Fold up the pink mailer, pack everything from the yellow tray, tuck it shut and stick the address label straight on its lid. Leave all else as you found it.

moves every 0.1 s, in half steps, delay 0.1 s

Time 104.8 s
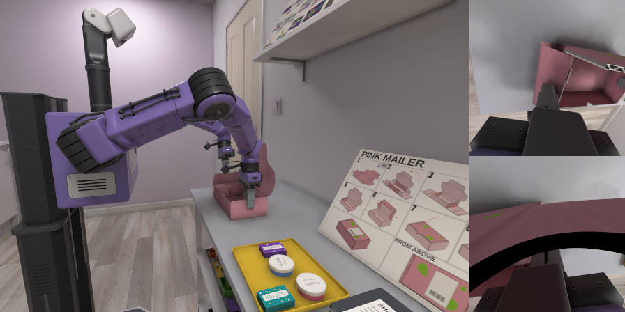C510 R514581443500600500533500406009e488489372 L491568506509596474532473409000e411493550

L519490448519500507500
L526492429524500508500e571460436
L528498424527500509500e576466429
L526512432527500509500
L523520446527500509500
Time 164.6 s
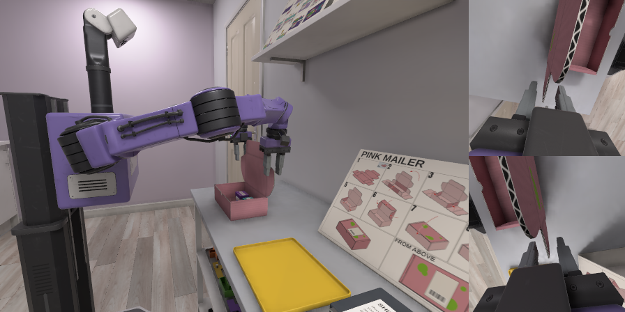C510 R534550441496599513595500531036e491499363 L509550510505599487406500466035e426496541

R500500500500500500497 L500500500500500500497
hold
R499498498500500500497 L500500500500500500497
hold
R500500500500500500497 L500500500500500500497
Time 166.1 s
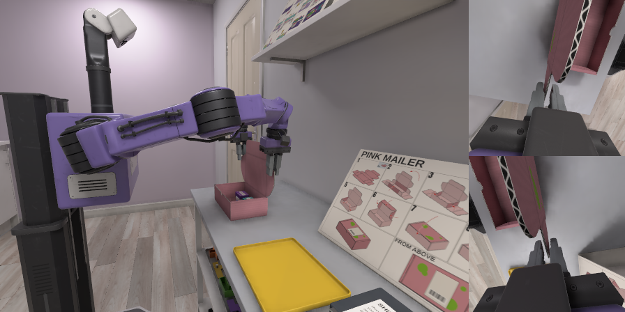C510 R534550441496599513595500531015e491499363 L509550510505599486406500466014e426496541

hold
R500500500500500500497 L500500500500500500497
hold
R500500500500500500497 L500500500500500500497
hold
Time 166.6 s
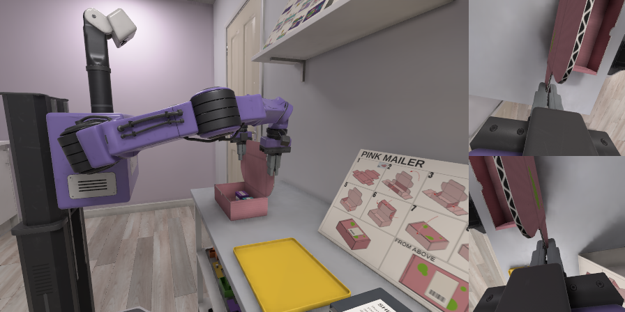C510 R534550441496599513595500531008e491499363 L509550510505599487406500466007e426496541

hold
hold
R496500500502508499500 L496500498502492499500
R489500497501522497500 L491500496501478497500
R483500496502536496500 L484502493502464496500
R478500495504544495500e493488469 L480502491501458494500e473490517
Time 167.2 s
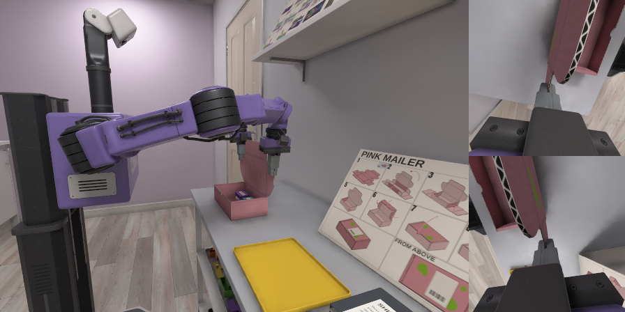C510 R533550441496599513596500529003e491498362 L509550510506599487407500464002e425495542

R478500495504546495500e493488469 L481502488501454494500e470490516
R477502498504546495500e492490472 L481502488500454493500
R477502498504546495500 L482502486500454493500
R477502500506546494500 L482504486500454493500
R477502500506546494500 L482504486499454491500
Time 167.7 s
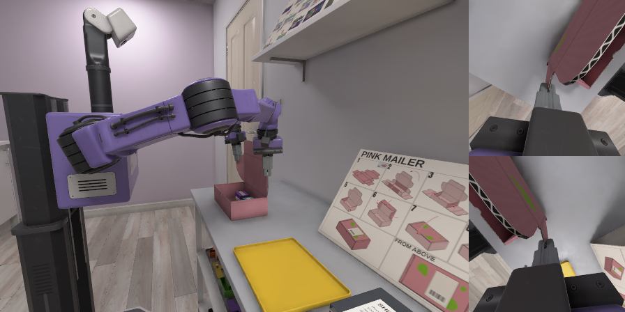C510 R529550440506599516600495495003e489496356 L505550507515598491425505434002e419493545

R475504502507546493500 L482504483499454491500
R476504503507546493500 L482506483499456491500
R476504503507546493500 L484506482498456489500e485486502
R477504505508546495500 L484506482496456490500e487488501
R478506507510546494500 L487506482496454490500e490486499
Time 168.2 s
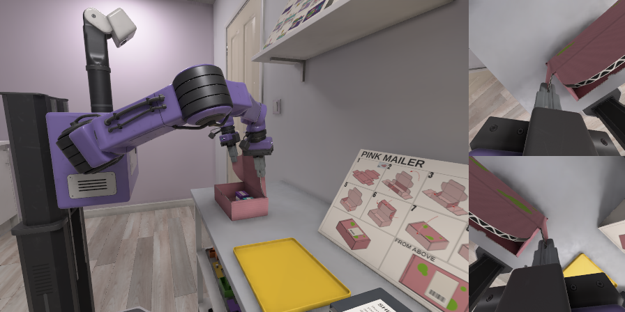C510 R524551440517597517592491462003e486491352 L501551504524597497451510413002e415489546

R478506507510546494500e492484498 L487508482495454489500e492484495
R478506507510544494500e494484501 L488508481495456489500e494482494
R478506507510544494500e493482504 L487508480495456489500e496480490
R479506508512544493500e494480509 L489508479495456489500e500480488
R480508510513546494500 L490510480494456487500
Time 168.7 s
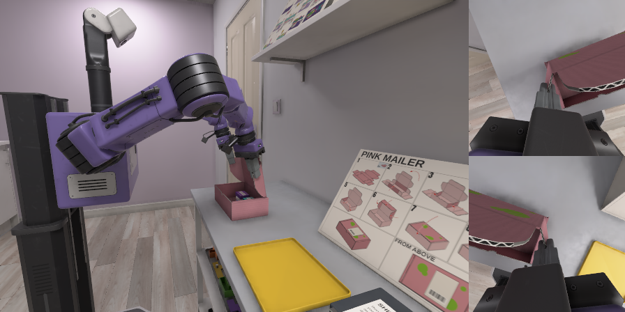C510 R519552441528595517573490433003e484487352 L498552500533594504484510402002e413485546

R481508512515544493500 L492510479491456486500
R481508512515544493500 L492510479491456486500
R481508512515544493500 L494510480491456486500
R484508512517544494500e493480523 L494510480491456486500
R484508512517544494500e496482524 L494510480490458485500
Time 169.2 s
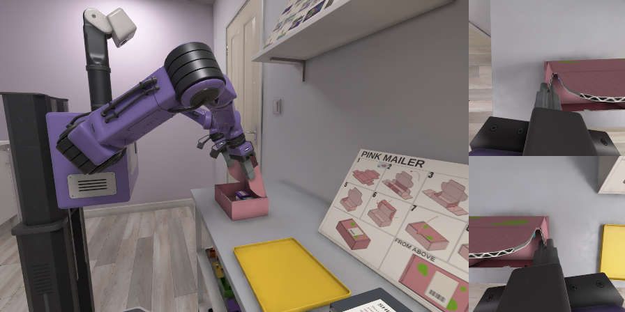C510 R516554443538591516550494414003e482482355 L497554497540591511514505401002e413480542

R485510510517536489500 L492512484494466483500
R483516503514522482500 L487518487500480477500e502492492
R480520498515508474500 L482522490505490471500
R480524494511502469500 L480526491509498469500
R480526494511500469500 L480528494509500469500
